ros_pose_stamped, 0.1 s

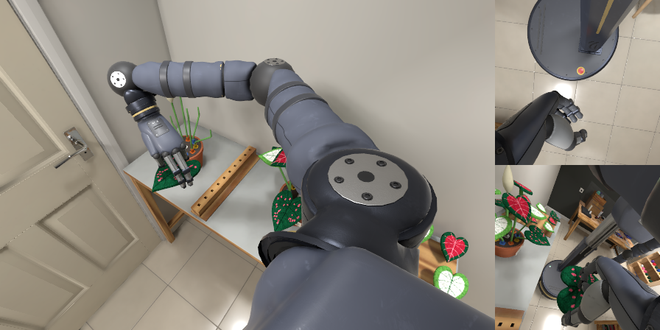R 459 -301 1184, -4 -1 -100, -96 27 3, 61, tips 13 -4 124, 20 35 72, 4 109 127, -13 109 122, -19 34 62. L -96 308 594, -61 52 -59, -40 44 80, 21, tips 15 -29 124, 21 -64 125, 4 -65 125, -12 -65 122, -28 -67 109. Base. Head -56 49. Camera 95 -65 1635, 37 -55 -75, -83 -56 0
right_pose: {position: {x: 0.4595, y: -0.3013, z: 1.1842}, orientation: {x: 0.606, y: -0.795, z: -0.005, w: 0.019}}
right_gripper: {position: 0.0607}
right_thumb: {thumb_x: 0.0128, thumb_y: -0.0035, thumb_z: 0.1243}
right_index: {index_x: 0.0202, index_y: 0.0351, index_z: 0.0723}
right_middle: {middle_x: 0.0036, middle_y: 0.1094, middle_z: 0.1267}
right_ring: {ring_x: -0.0132, ring_y: 0.1086, ring_z: 0.1217}
right_little: {little_x: -0.0190, little_y: 0.0340, little_z: 0.0620}
left_pose: {position: {x: -0.0955, y: 0.3083, z: 0.5937}, orientation: {x: 0.343, y: -0.824, z: -0.402, w: 0.205}}
left_gripper: {position: 0.0208}
left_thumb: {thumb_x: 0.0149, thumb_y: -0.0286, thumb_z: 0.1244}
left_index: {index_x: 0.0209, index_y: -0.0644, index_z: 0.1254}
left_middle: {middle_x: 0.0041, middle_y: -0.0645, middle_z: 0.1250}
left_ring: {ring_x: -0.0124, ring_y: -0.0651, ring_z: 0.1217}
left_little: {little_x: -0.0277, little_y: -0.0673, little_z: 0.1093}
base: {forward: 0.0000, left: 0.0000, turn_left: 0.000}
head: {pan: -0.977, tilt: 0.849}

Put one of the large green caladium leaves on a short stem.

right_pose: {position: {x: 0.4588, y: -0.3013, z: 1.1846}, orientation: {x: 0.606, y: -0.795, z: -0.005, w: 0.019}}
right_gripper: {position: 0.0456}
right_thumb: {thumb_x: 0.0120, thumb_y: 0.0035, thumb_z: 0.1252}
right_index: {index_x: 0.0203, index_y: 0.0351, index_z: 0.0723}
right_middle: {middle_x: 0.0037, middle_y: 0.1045, middle_z: 0.1277}
right_ring: {ring_x: -0.0124, ring_y: 0.1052, ring_z: 0.1227}
right_little: {little_x: -0.0192, little_y: 0.0347, little_z: 0.0618}
left_pose: {position: {x: -0.0960, y: 0.3083, z: 0.5936}, orientation: {x: 0.344, y: -0.824, z: -0.402, w: 0.204}}
left_gripper: {position: 0.0209}
left_thumb: {thumb_x: 0.0148, thumb_y: -0.0287, thumb_z: 0.1249}
left_index: {index_x: 0.0209, index_y: -0.0645, index_z: 0.1254}
left_middle: {middle_x: 0.0041, middle_y: -0.0648, middle_z: 0.1257}
left_little: {little_x: -0.0276, little_y: -0.0674, little_z: 0.1092}
base: {forward: 0.0601, left: 0.0000, turn_left: 0.000}
